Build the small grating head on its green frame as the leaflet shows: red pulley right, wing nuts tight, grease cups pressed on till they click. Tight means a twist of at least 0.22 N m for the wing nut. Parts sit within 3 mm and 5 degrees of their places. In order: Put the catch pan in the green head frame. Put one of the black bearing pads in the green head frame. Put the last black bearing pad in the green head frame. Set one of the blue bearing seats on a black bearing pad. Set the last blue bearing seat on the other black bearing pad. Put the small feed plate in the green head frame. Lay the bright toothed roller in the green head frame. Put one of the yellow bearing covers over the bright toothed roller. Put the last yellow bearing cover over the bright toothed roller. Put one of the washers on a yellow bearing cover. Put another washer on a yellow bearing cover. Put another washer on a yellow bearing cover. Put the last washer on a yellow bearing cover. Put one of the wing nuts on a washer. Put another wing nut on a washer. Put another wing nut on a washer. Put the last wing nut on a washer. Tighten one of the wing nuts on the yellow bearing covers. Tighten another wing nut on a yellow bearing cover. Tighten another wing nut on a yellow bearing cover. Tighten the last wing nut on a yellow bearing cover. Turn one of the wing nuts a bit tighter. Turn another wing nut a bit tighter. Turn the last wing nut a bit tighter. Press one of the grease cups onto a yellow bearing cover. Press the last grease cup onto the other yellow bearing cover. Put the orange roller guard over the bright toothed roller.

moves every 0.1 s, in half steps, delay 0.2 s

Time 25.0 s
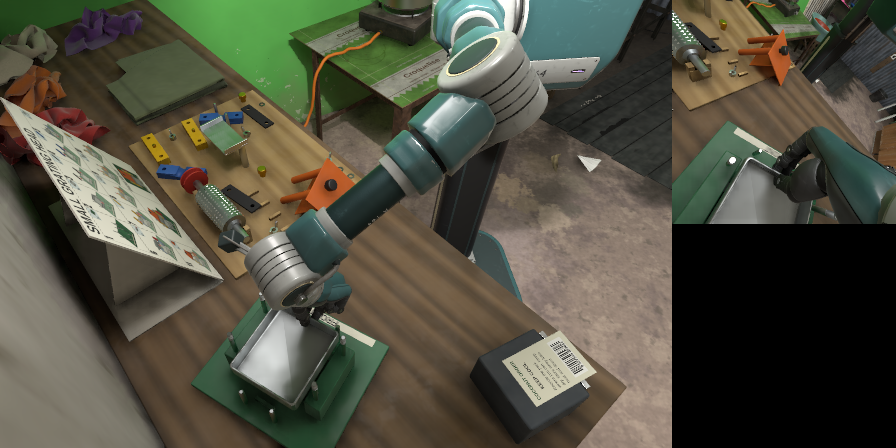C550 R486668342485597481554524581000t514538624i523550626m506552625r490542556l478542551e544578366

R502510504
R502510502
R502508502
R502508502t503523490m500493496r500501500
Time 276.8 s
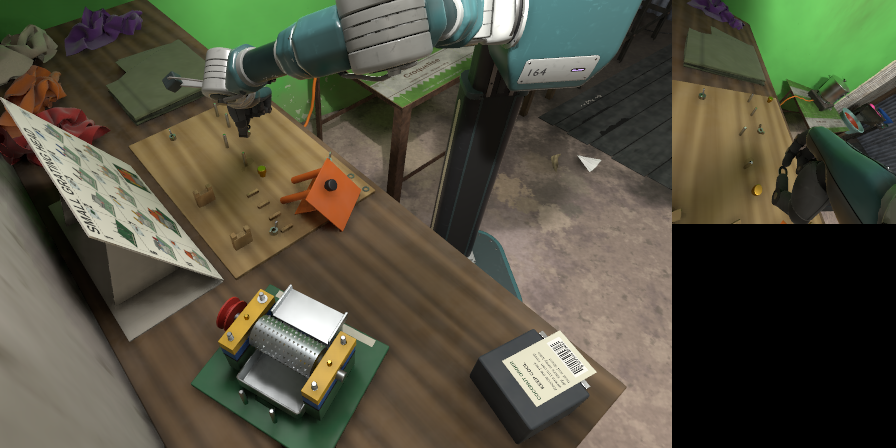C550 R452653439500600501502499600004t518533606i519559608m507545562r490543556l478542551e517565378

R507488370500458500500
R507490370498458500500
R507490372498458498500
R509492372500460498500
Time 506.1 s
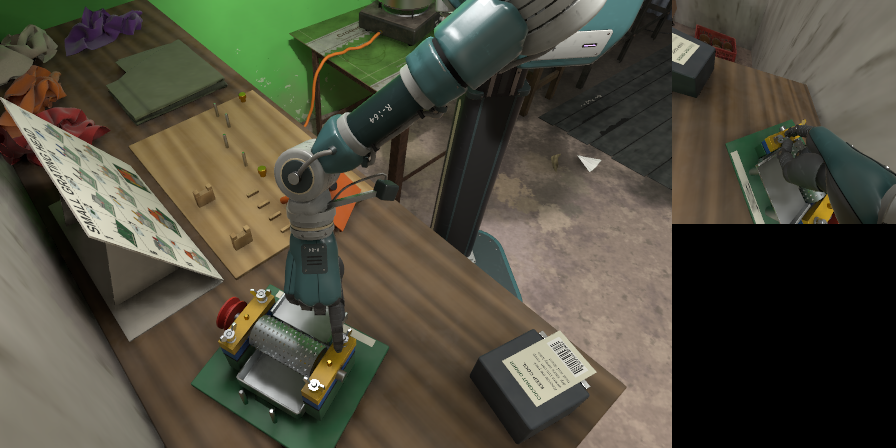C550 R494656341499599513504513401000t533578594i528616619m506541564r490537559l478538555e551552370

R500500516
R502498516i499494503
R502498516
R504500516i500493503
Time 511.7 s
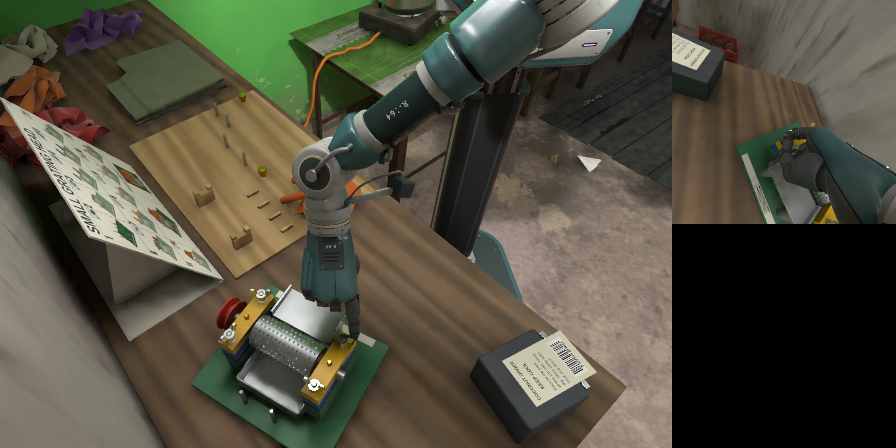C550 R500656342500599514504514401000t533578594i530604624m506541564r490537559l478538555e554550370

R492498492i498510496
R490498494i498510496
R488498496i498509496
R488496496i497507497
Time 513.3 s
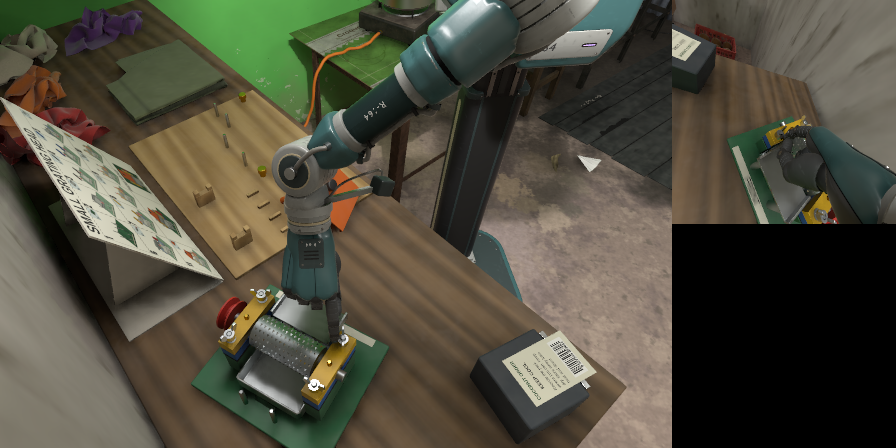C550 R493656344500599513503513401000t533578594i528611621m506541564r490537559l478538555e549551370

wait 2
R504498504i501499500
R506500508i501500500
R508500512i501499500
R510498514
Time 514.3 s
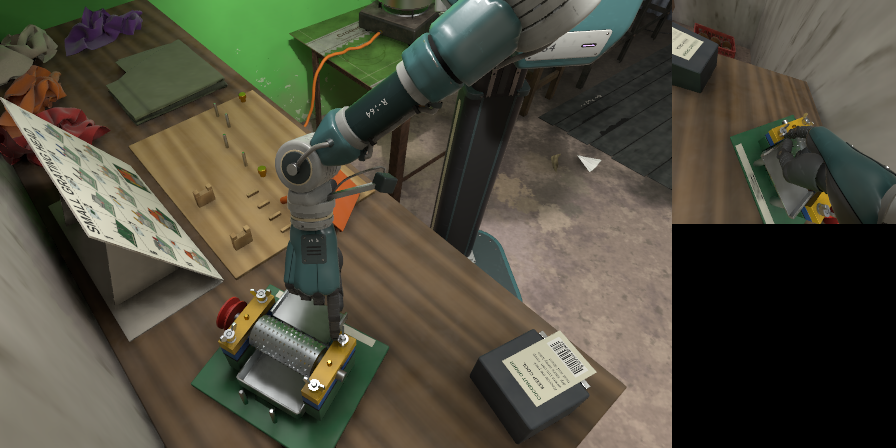C550 R494657345499599513502513401000t533578594i526614620m506541564r490537559l478538555e550551370

Ri508491503
R500498506i507491503
Ri502498500
Ri501500500
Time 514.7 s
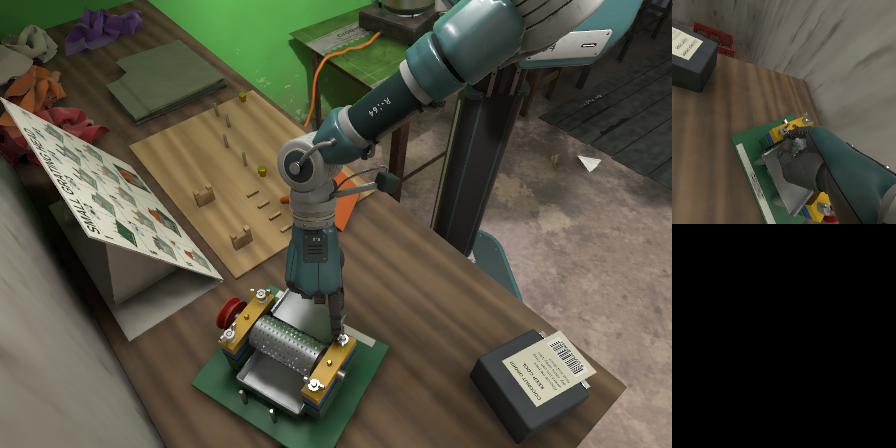C550 R494656346499599514502514401000t533578594i528609622m506541564r490537559l478538555e551551370

Ri500501500
R500490504i500501500
R496466506500504500500i500502499
R484446512500516500500
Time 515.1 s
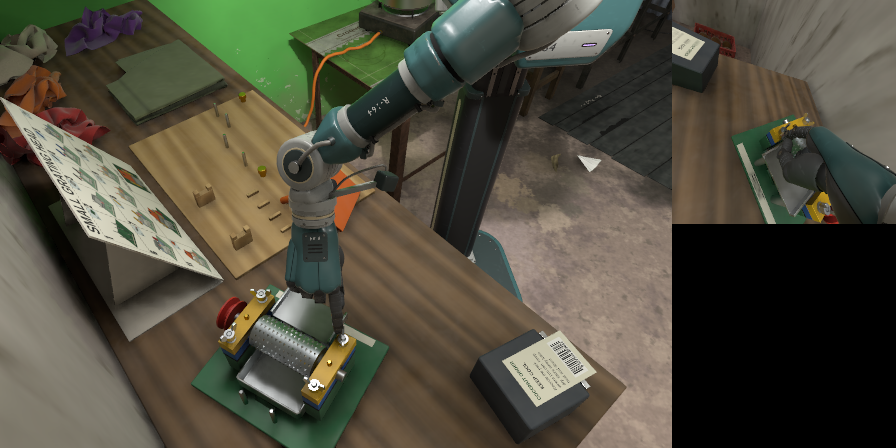C550 R494656346499599514502514401000t533578594i530608622m506541564r490537559l478538555e550551370

R453446527500534500500i499502499
R425462542500546500500i499501500
R411482550500552498500
R419500546500550500500
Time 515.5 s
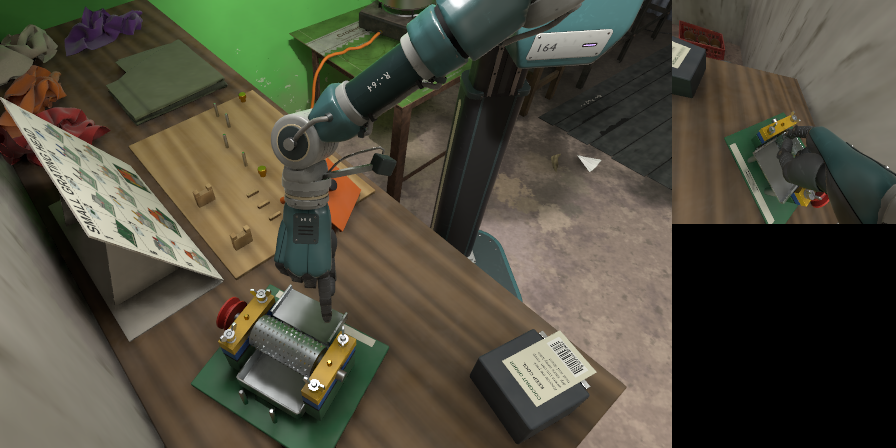C550 R489647349501599513490514401000t533578594i530610621m506541564r490537559l478538555e551545373

R449520531500536500500
R476530517500520502500
R494522506500508502500
hold
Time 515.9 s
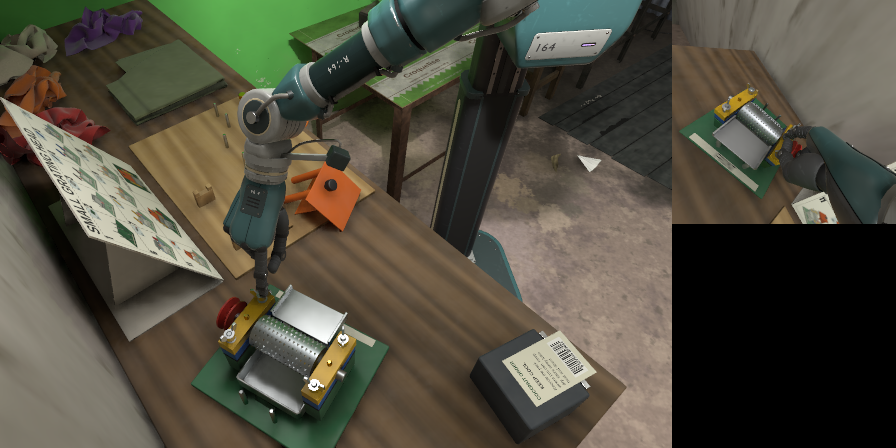C550 R473647358507599512458514410000t533578594i529610621m506541564r490537559l478538555e542547373

hold
hold
R502502502
R502506502
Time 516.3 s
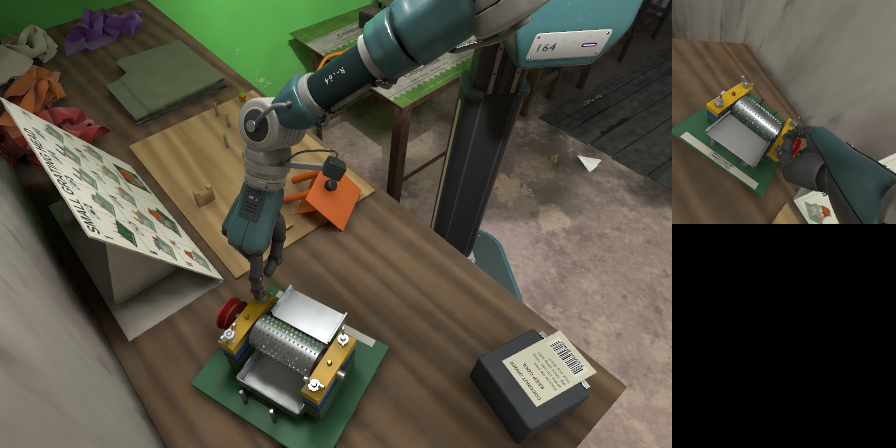C550 R472650358507599512454514412000t533578594i529610621m506541564r490537559l478538555e541549372

R502510502500502502500
R502510502
R502510502
R502510502
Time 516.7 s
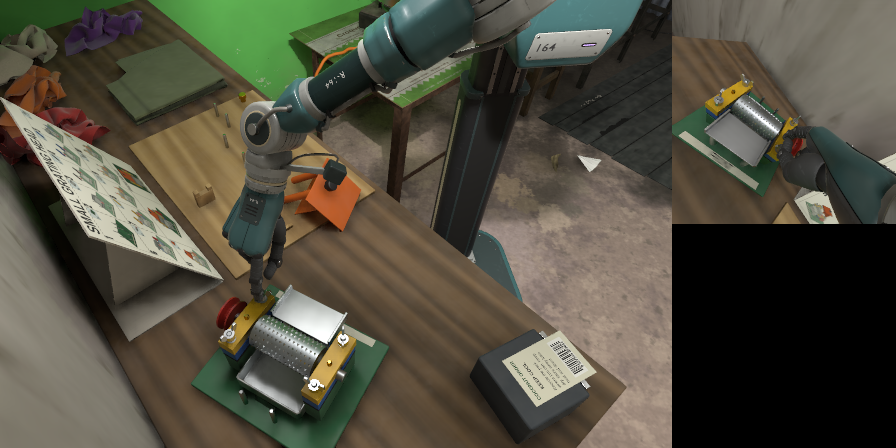C550 R472652358506599512454513412000t533578594i529610621m506541564r490537559l478538555e541550372

R502510502
R500508504
R496504506
R492500508
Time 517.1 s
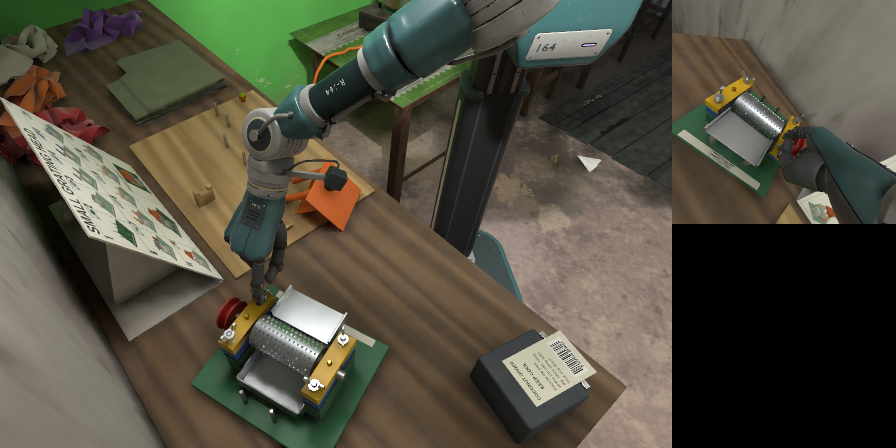C550 R472655358506599512454513412000t533578594i529610621m506541564r490537559l478538555e540552371

R492498510
R492498510e482498504
R494498510
R496498510
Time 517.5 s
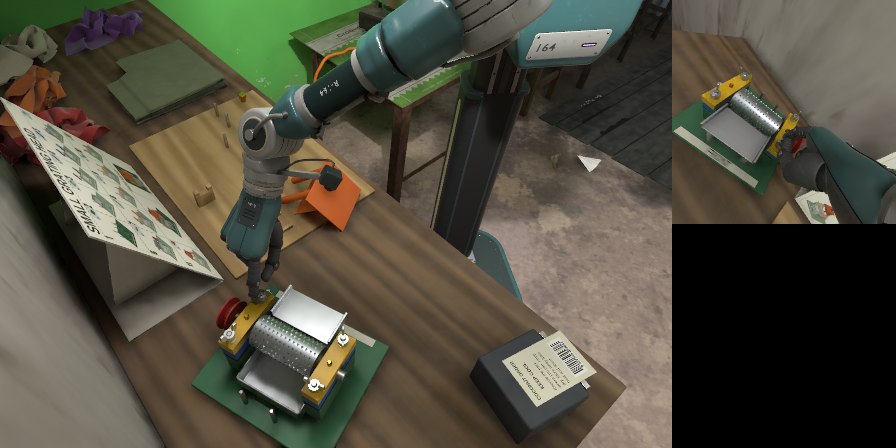C550 R470655359506599512454513412000t533578594i529610621m506541564r490537559l478538555e539552371

R498500512
R500500514
R500498516
R502498516i499497501
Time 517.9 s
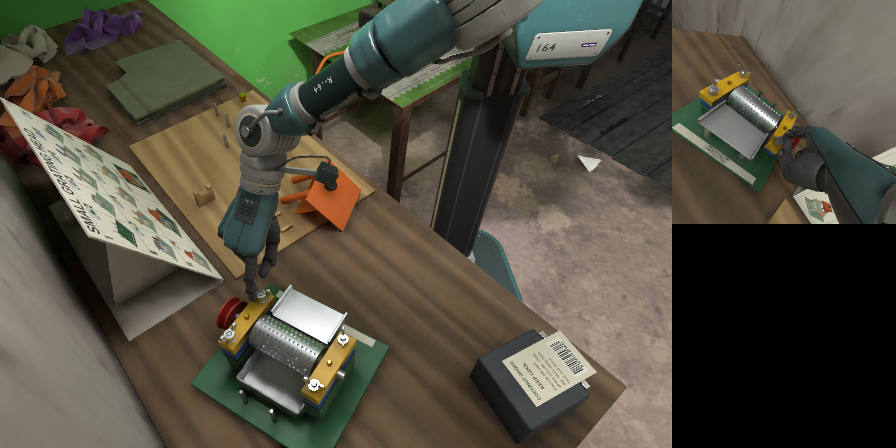C550 R469655361506599512454513412000t533578594i530612621m506541564r490537559l478538555e537552372

R504498516i498495502
R506498516
R508500516i498493503
R510500514i498492503
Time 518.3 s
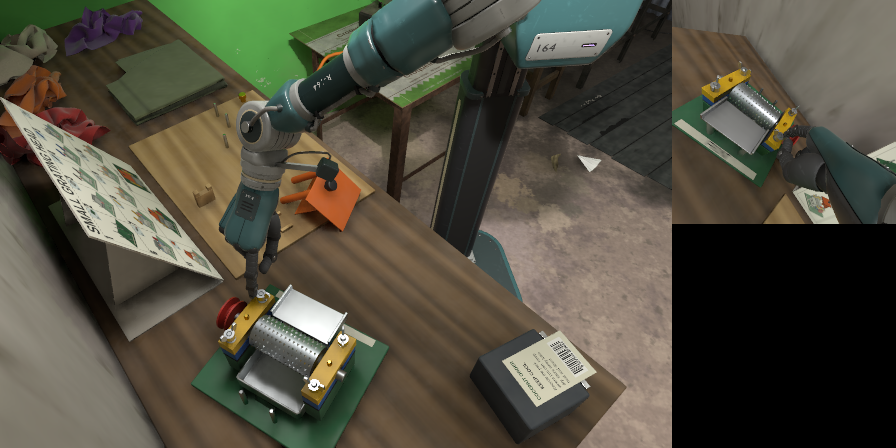C550 R469655363506599512454513412000t533578594i530614619m506541564r490537559l478538555e536551372

R512500512
R514500508500500500500i499491503
R516500506i500491503
R518500506i501491503
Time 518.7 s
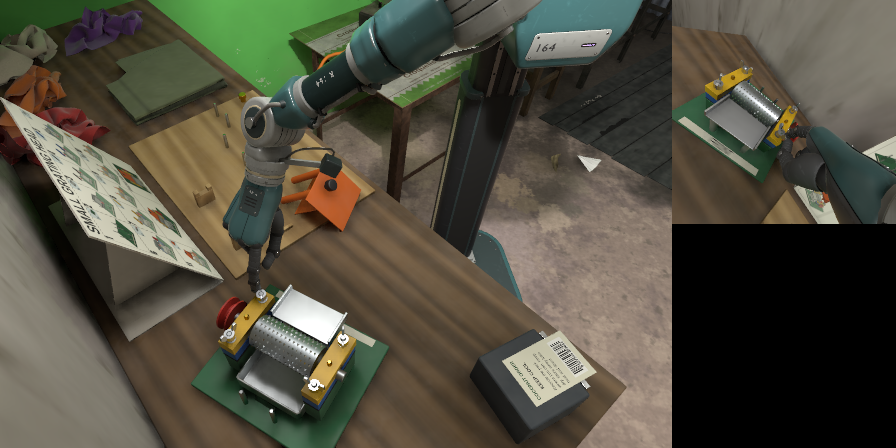C550 R470655365506599512453513413000t533578594i527612620m506541564r490537559l478538555e537551372

R516500502
R516500496i502495502
R514500494i503498501
R514498494i503499500
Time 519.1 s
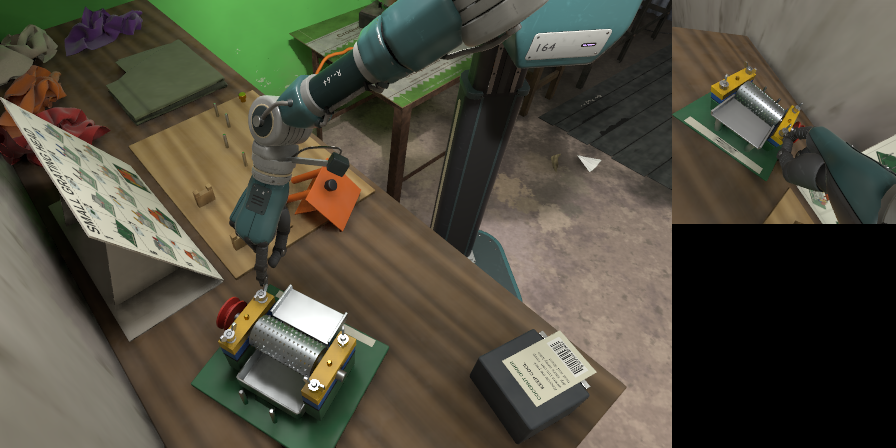C550 R473655365506599512453513413000t533578594i526604623m506541564r490537559l478538555e539551372

R510498492i504503499
R508498490i504504499
R504500490
R504498488i502506498
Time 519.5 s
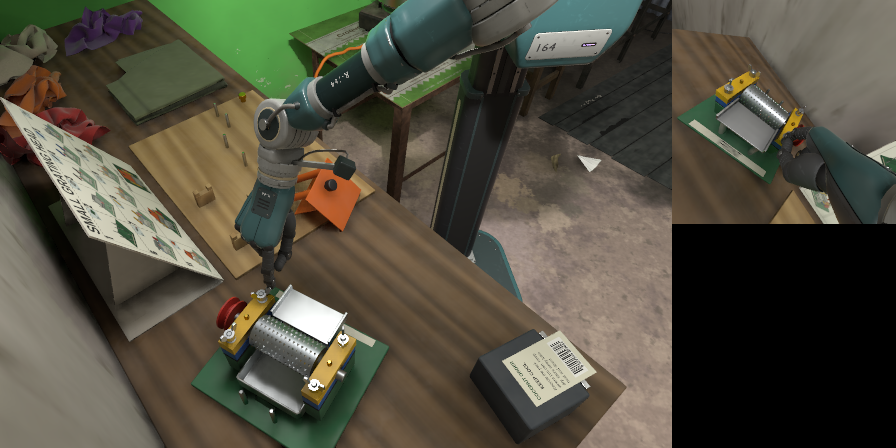C550 R475655364506599512453513413000t533578594i528602624m506541564r490537559l478538555e541550371

R502498490i501507497
R500498490i501507497
R496498490i500506498
R494498490i500507498
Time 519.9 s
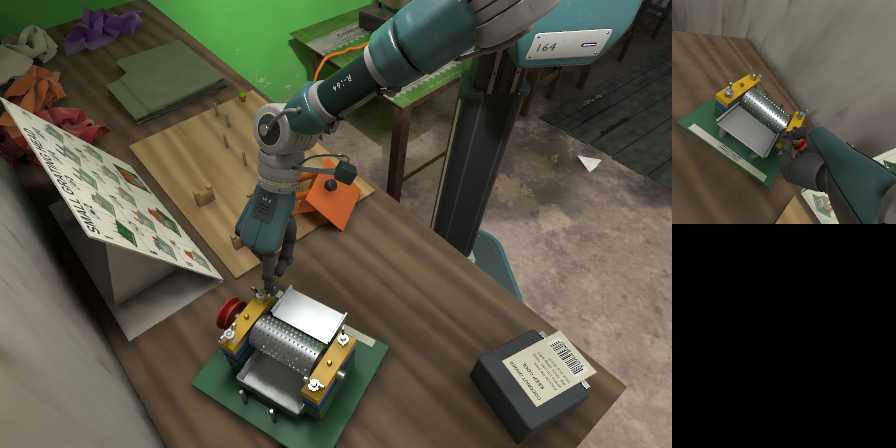C550 R475655361506599512453513413000t533578594i530605623m506541564r490537559l478538555e542551371

R494498492i500508497
R492498496i500508497
R488498500i500507497
R488498502i499506497
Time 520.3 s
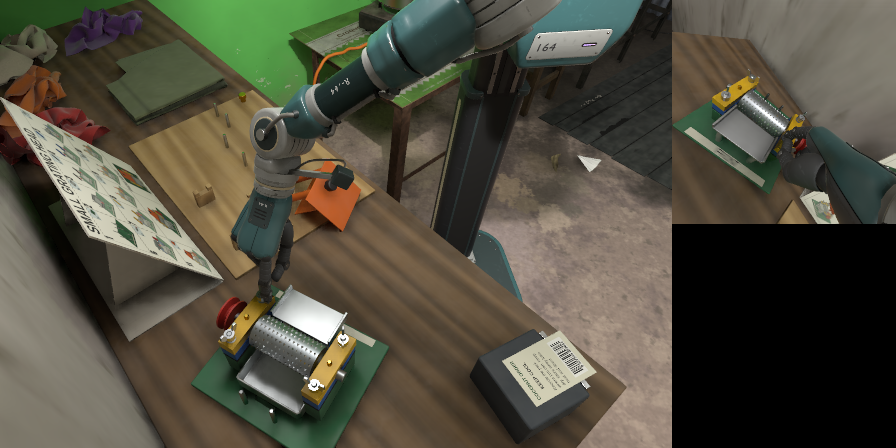C550 R474655359506599512454513412000t533578594i530608622m506541564r490537559l478538555e541551371

R488498502
R488498504i498504498
R488498506i498504499
R490498510
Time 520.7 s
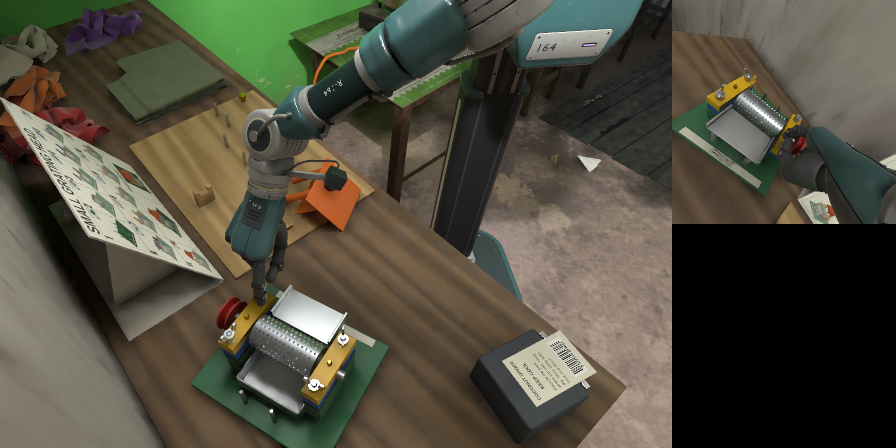C550 R472655359506599512454513412000t533578594i531612620m506541564r490537559l478538555e539552371

R490498512i497503499
R492498514i497500500
R494498514
R498498516i497498501
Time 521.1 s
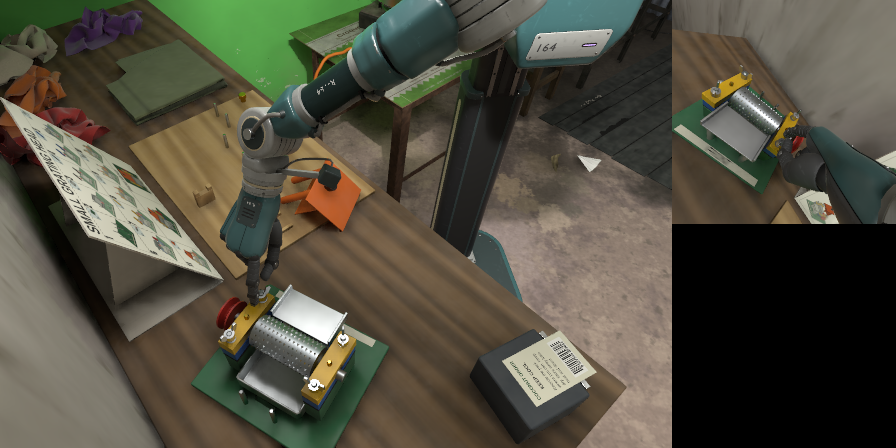C550 R470655360506599512454513412000t533578594i530616619m506541564r490537559l478538555e537552371

R500498516i497497501
R500498518
R502498516i497496502
R506498516i497493503
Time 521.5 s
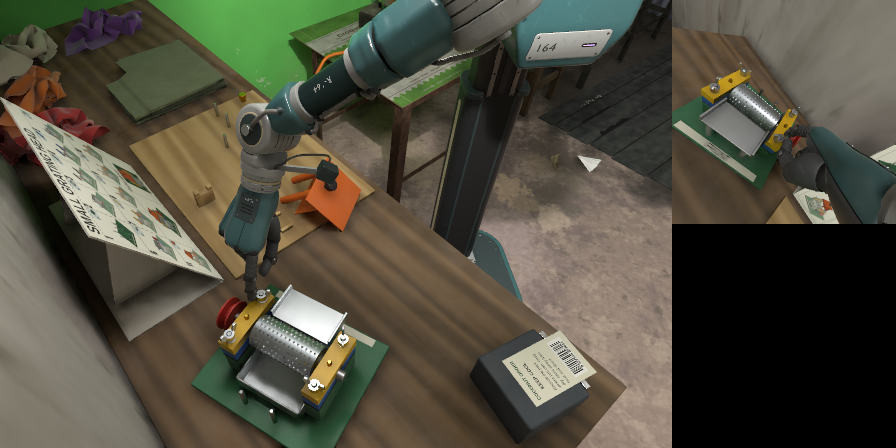C550 R469655362506599512454513412000t533578594i529616619m506541564r490537559l478538555e536552372

R510498514i498492504
R512500514i498491504
R512500514i499492503
R514500510i500491504
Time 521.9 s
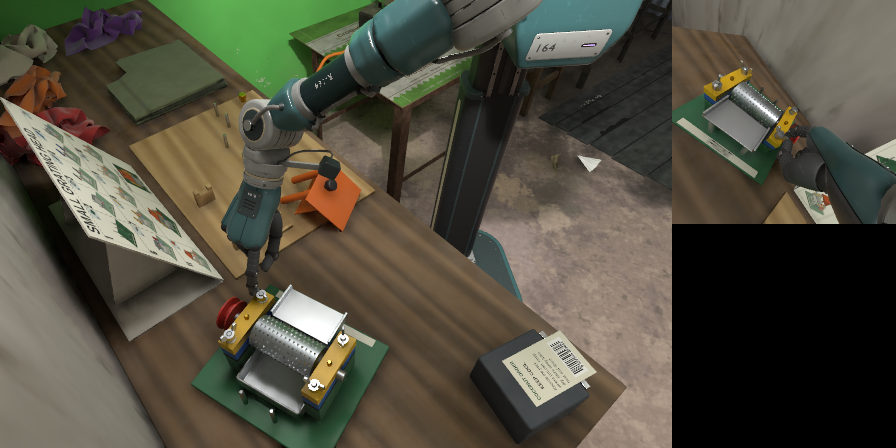C550 R470655364506599512454513412000t533578594i527615619m506541564r490537559l478538555e537552372

R516500506i501491503
R516500504i501492503
R518500504
R516500500i502495501
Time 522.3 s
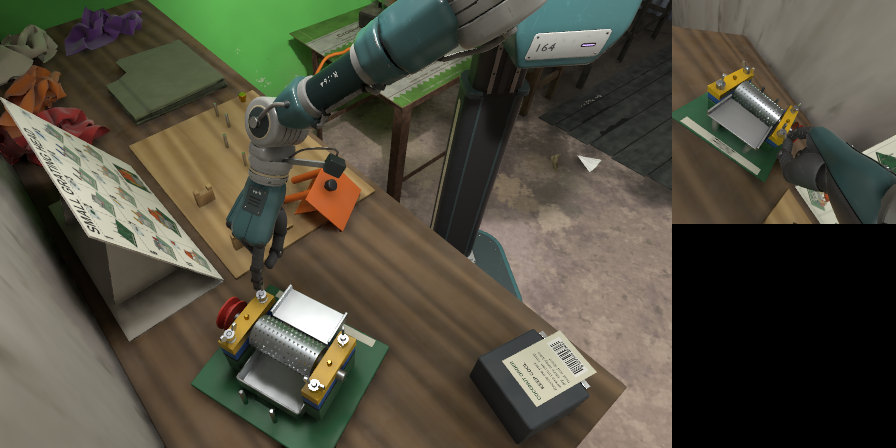C550 R472655365506599511453513413000t533578594i525609622m506541564r490537559l478538555e538551372

R514500496i503497501
R512500494
R512500492i504500500
R510500490i505500500
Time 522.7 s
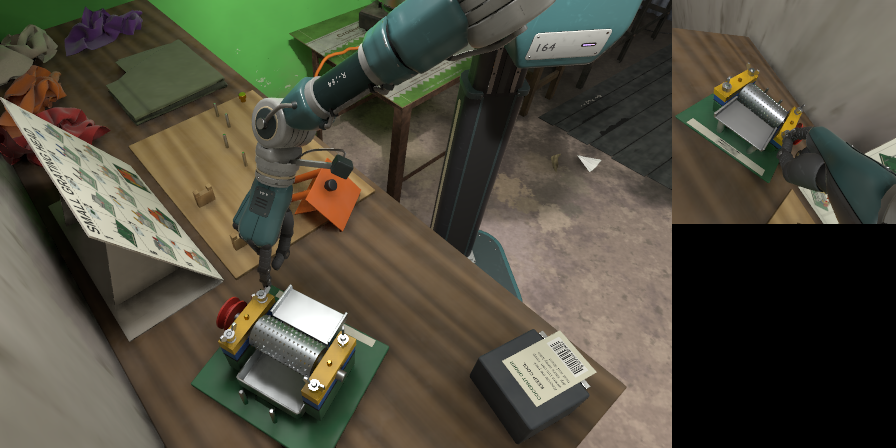C550 R474656364506599512453513413000t533578594i526604623m506541564r490537559l478538555e540551371

R506498490i505504498
R502498490i504506498
R500498488i503507498
R498498488i501506498
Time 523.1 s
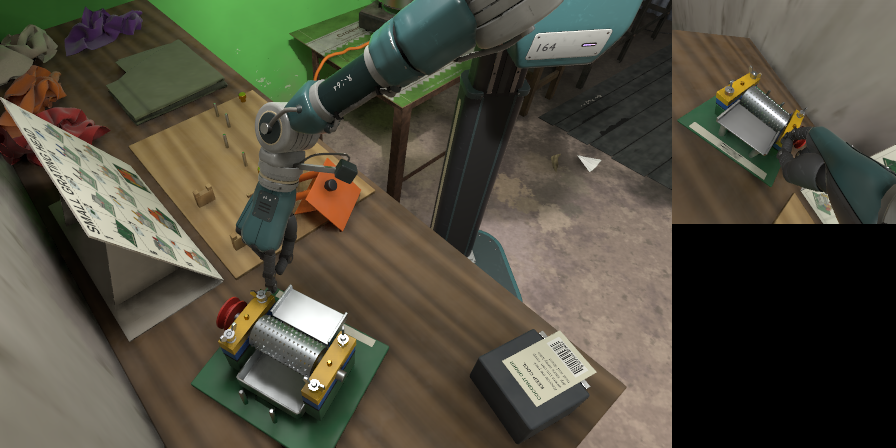C550 R475656362506599512453513413000t533578594i529602624m506541564r490537559l478538555e542551371

R496498492i501506498
R494498494i500506498
R492498494i500508497
R490498494i500508497
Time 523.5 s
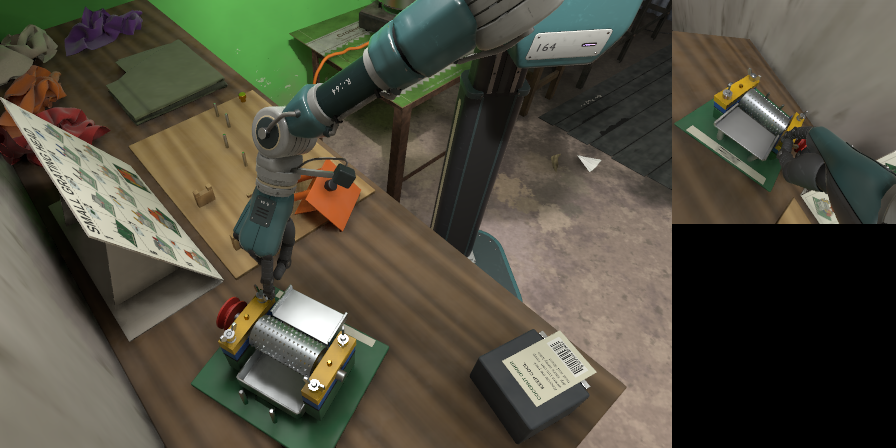C550 R475656360506599512454513412000t533578594i530604623m506541564r490537559l478538555e542551371

R490498498i499508497
R488498502i498507497
R488498504
R488498506i498506498
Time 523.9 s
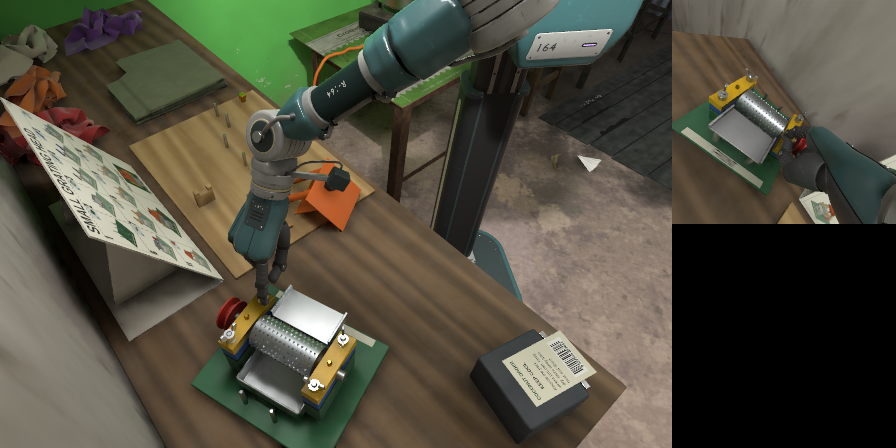C550 R473656359506599512454513412000t533578594i531609621m506541564r490537559l478538555e540552371

R488498508i497504499
R490498510
R492498512e484498504
R492498514
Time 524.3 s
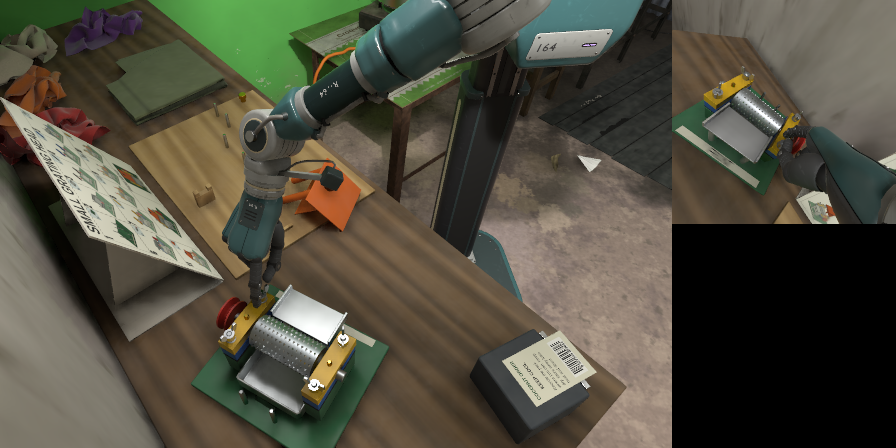C550 R471656359506599512454513412000t533578594i530615620m506541564r490537559l478538555e538552371

R492498516i497500500
R496498516i497499501
R500498518i497497501
R502498518i497496502
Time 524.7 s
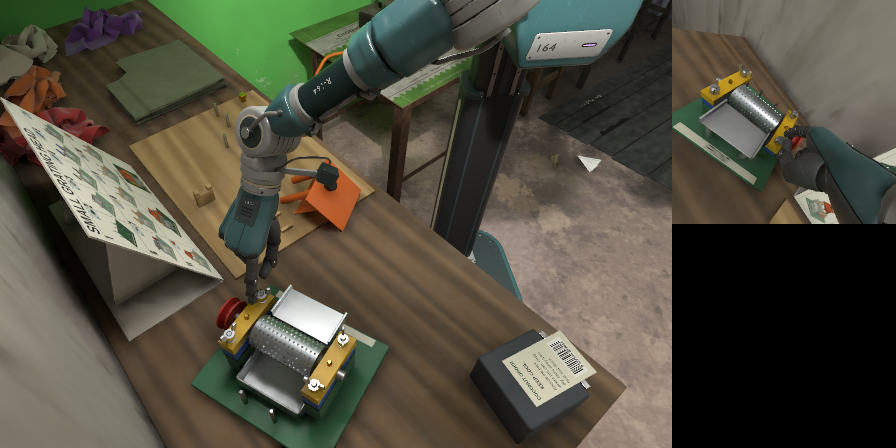C550 R469656361506599512454513412000t533578594i530616619m506541564r490537559l478538555e536552372

R504498518i497494502
R506498518i498494502
R508500516i499493503
R510500514i499492503
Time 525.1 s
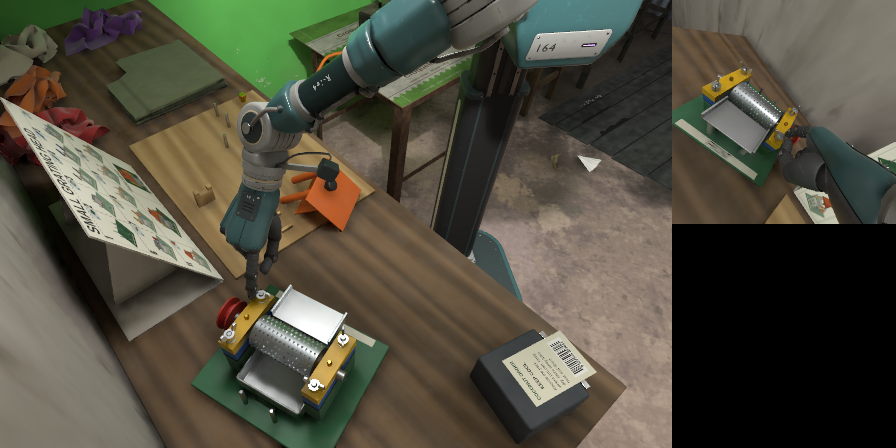C550 R469656363506599512454513412000t533578594i528616619m506541564r490537559l478538555e536551372

R512498512i500491503
R514498512i500490503
R516500508i501490503
R518500504
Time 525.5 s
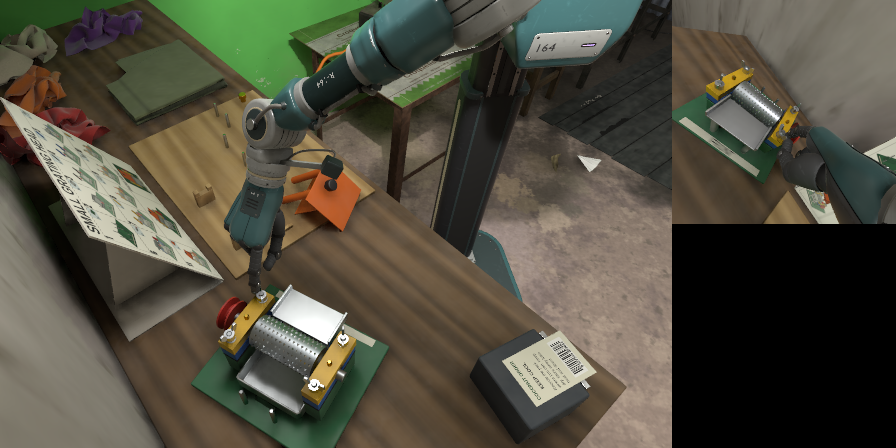C550 R471656365506599511453513413000t533578594i526613620m506541564r490537559l478538555e537551372

R516500502i502491503
R516500500i502492502
R514500496i503494502
R510500494i504499501
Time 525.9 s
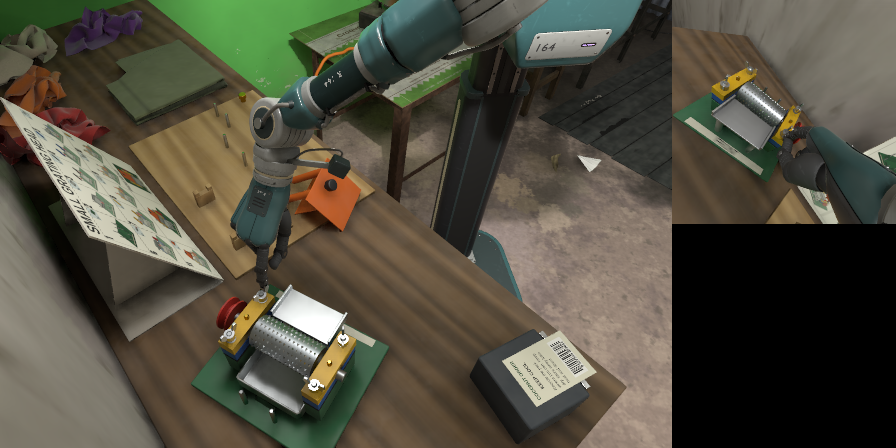C550 R473656365506599512453513413000t533578594i526604623m506541564r490537559l478538555e539551372

R508500492
R506500490i503504499
R504498490i501507498
R500498490i501509498
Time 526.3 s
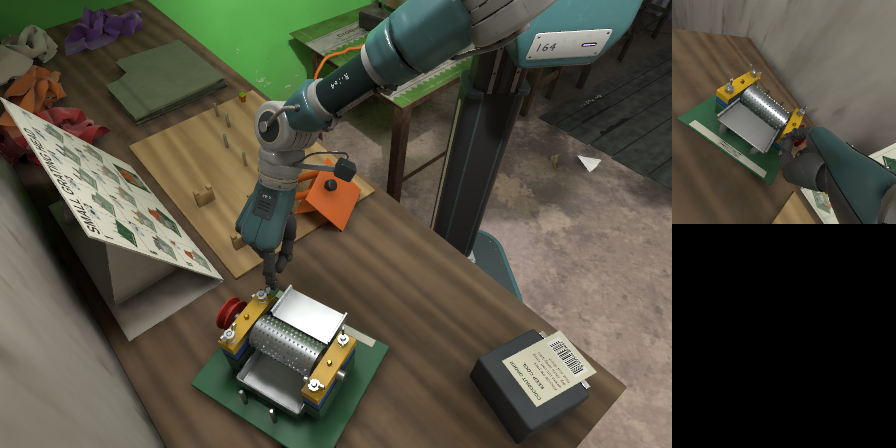C550 R475656363506599512453513412000t533578594i529599625m506541564r490537559l478538555e541551371

R498498492i500508498
R498500494i499506498
R498498494i498503499
R494498494
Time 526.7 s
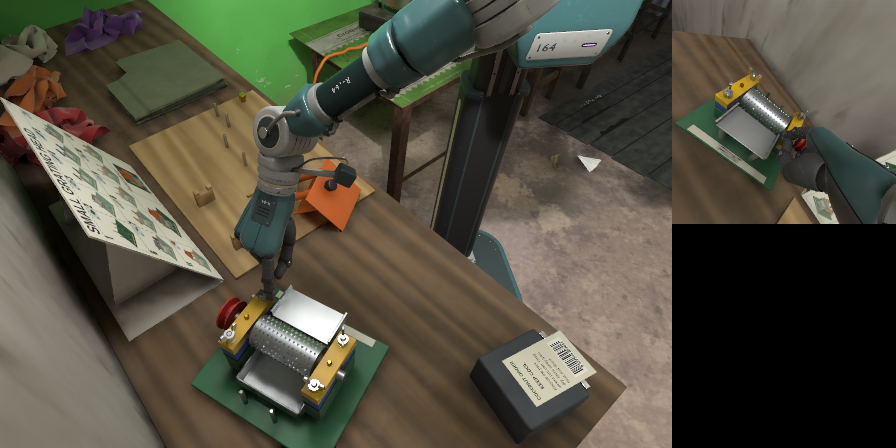C550 R475656360506599512454513412000t533578594i530608622m506541564r490537559l478538555e541551371

R492498496
R490500498
R490500500
R492498502
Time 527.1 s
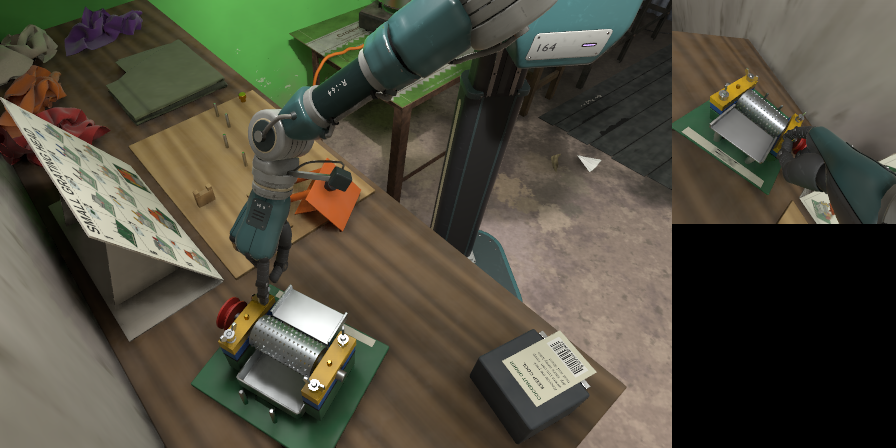C550 R473656359506599512453513412000t533578594i529610621m506541564r490537559l478538555e540551371

R492498504
R492498506
R492498508
R492498510
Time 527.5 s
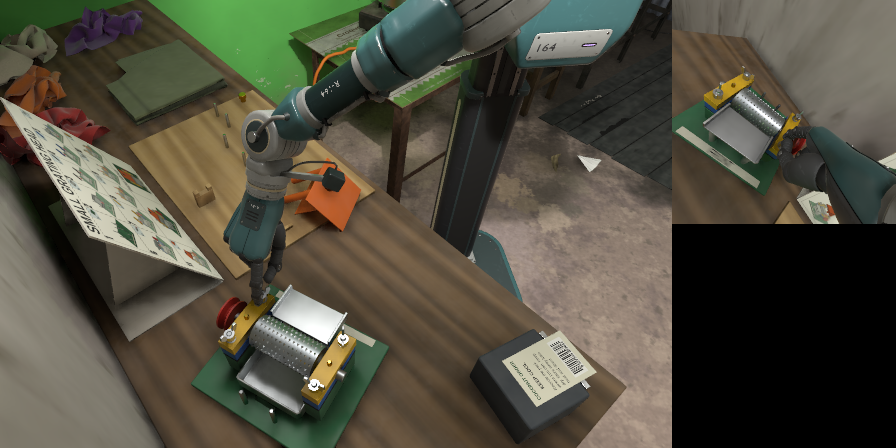C550 R471656359506599512454513412000t533578594i529611621m506541564r490537559l478538555e538552371

R492498512
R494498514i498499500
R496498516i497499500
R496498518i496497501
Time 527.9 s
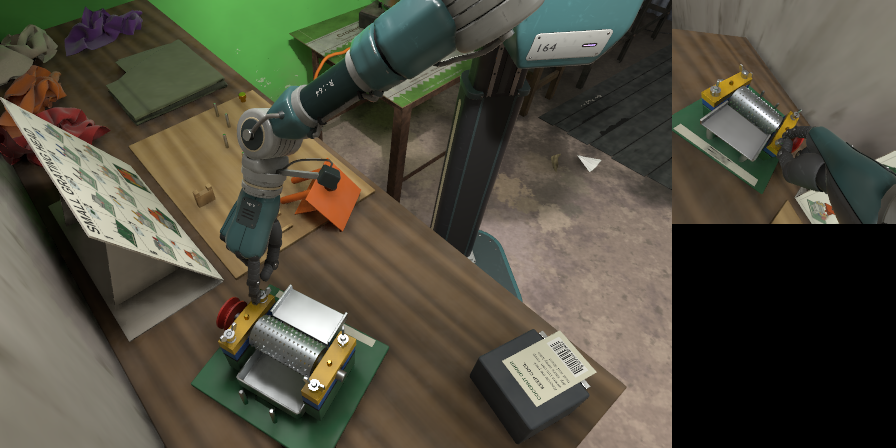C550 R470656360506599512454513412000t533578594i531612621m506541564r490537559l478538555e537552372

R498498518
R504498516i496495502
R506500516i497494502
R508500516
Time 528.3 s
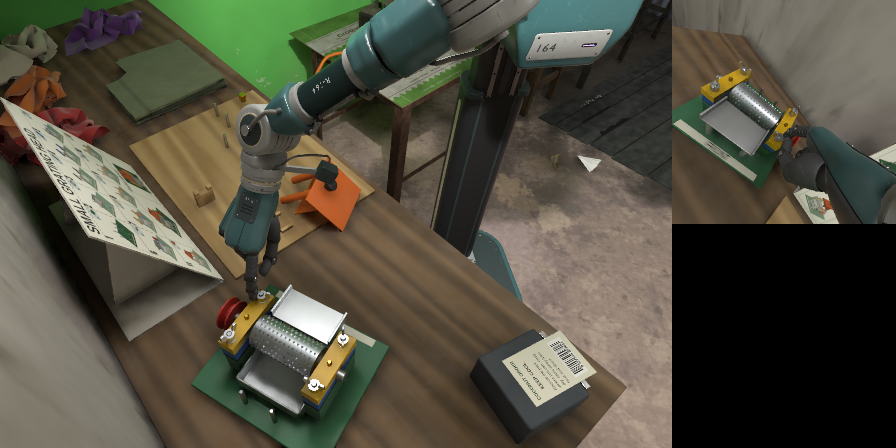C550 R469656362506599512454513412000t533578594i529614620m506541564r490537559l478538555e536552372

R510500516i498493502
R512498512
R514498508i500494502
R516500506i501495502
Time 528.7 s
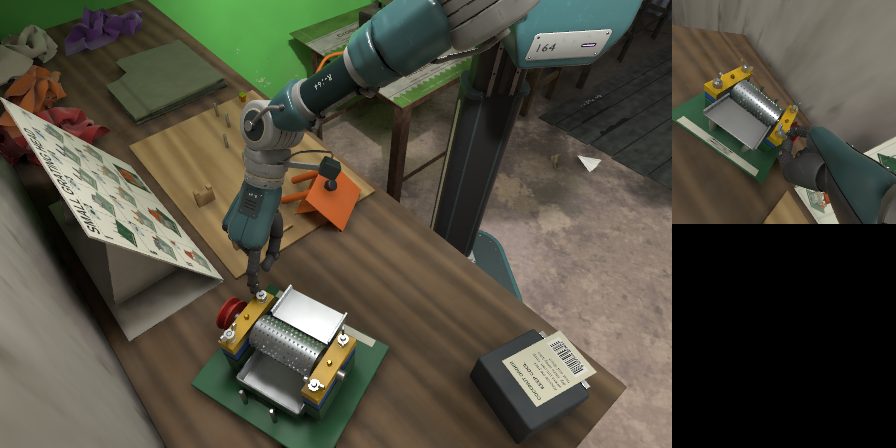C550 R470656365506599512453513413000t533578594i526612620m506541564r490537559l478538555e536552372

R516500506
R516500502i502495503
R516498496i502494503
R516500494
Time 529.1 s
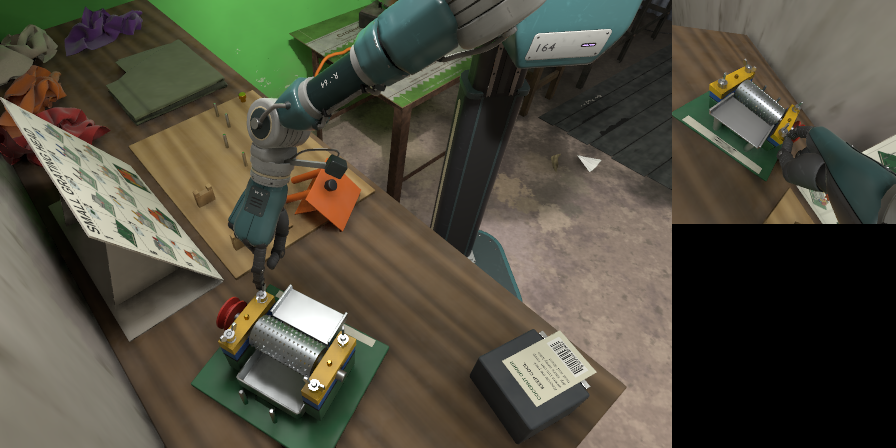C550 R472656366506599512453513413000t533578594i526610621m506541564r490537559l478538555e538551372

R516500494i503496501
R512500494i504497501
R510498490
R508498488i504500500
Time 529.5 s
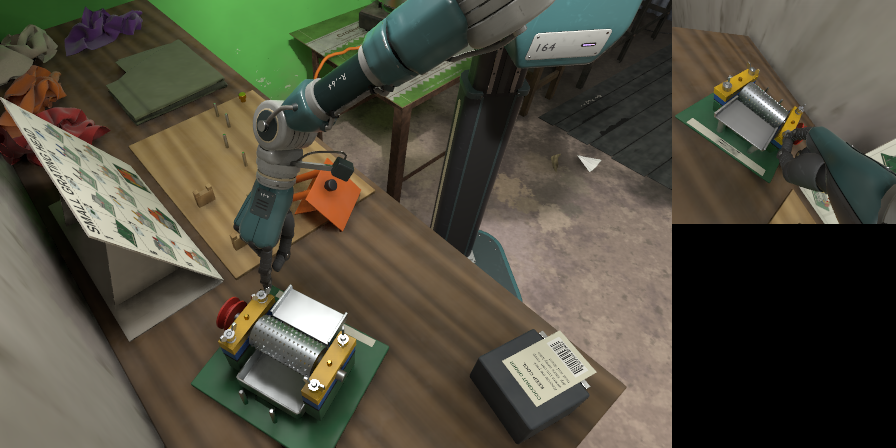C550 R474656364506599512453513413000t533578594i526604624m506541564r490537559l478538555e540551371

R506500488i504502499
R504500488i503504499
R500498490i502505498
R496498490i502506498
